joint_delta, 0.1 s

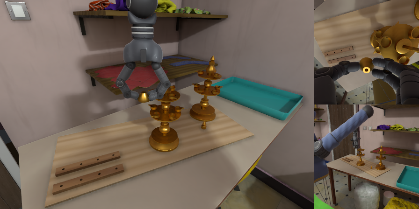R joints 132 26 -119 111 -67 35 -70, 678 -77 249, -6 4 -100, -46 -89 -1, 29, tips 0 -28 159, 15 23 160, -15 24 160. Torso joints 571. Camera 282 136 478, 73 -48 -49, -55 -84 2

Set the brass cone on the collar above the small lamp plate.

R514536511499466505662486t500515492i500487494m500487494
